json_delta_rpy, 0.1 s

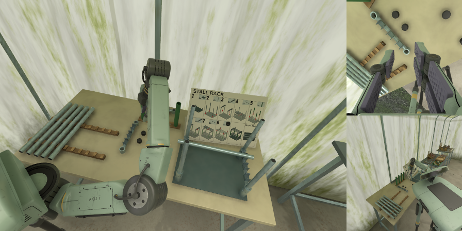R 654 2 270, -1 26 -96, -23 -94 -26, 32. Base. Camera 312 -408 781, 57 44 -70, 67 -74 9

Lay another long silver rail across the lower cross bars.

{"arm": {"position": {"x": -11.1, "y": 19.3, "z": -6.2}, "rotation": {"roll": -1.2, "pitch": -0.5, "yaw": 2.3}}}
